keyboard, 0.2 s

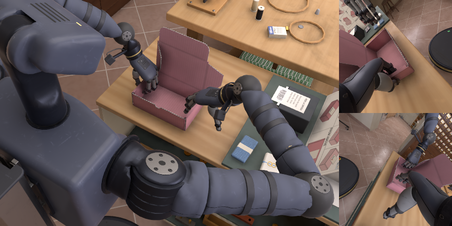R 127 879 675, -1 100 0, -81 0 59, 96, tips 15 -12 123, 21 105 124, 4 106 126, -13 106 122, -28 104 102. L -77 962 873, -15 99 9, -85 -17 50, 4, tips 15 -43 123, 21 -61 124, 4 -63 124, -13 -62 119, -28 -61 108. Base. Camera 1800, 2 78 62, 100 -3 0

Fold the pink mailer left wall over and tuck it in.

R> a1 s1 L> a1 r1 s1 x4
